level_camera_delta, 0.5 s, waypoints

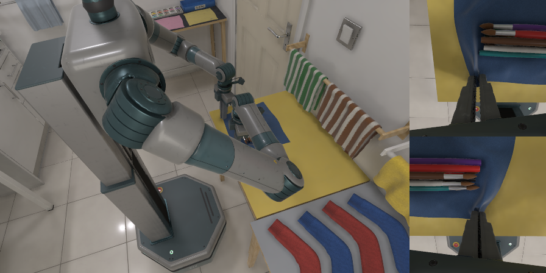R 68 854 644, -8 100 1, 12 2 -99, 2. L 17 856 836, -7 100 -4, 44 -1 -90, 7. Base. Camera 1641, -7 77 63, 100 9 0

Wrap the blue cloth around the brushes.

R525477504499539517498 L521477509490461515499 B500500500
